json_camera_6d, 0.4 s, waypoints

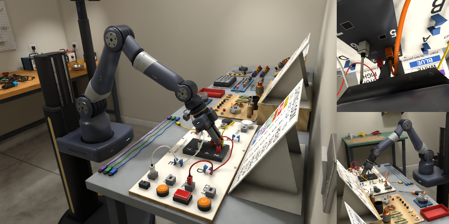R 190 108 920, 55 83 4, 48 -36 80, 14. Base. Camera 511, -6 -93 -37
{"arm": {"position": [0.190, 0.108, 0.920], "rotation": [-0.680, 0.425, 0.598, 0.481, -0.357, 0.801], "gripper": 0.014}, "base": [0.000, 0.000, 0.000]}

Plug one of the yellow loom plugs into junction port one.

{"arm": {"position": [0.191, 0.117, 0.924], "rotation": [-0.691, 0.416, 0.591, 0.476, -0.353, 0.805], "gripper": 0.000}, "base": [0.000, 0.000, 0.000]}
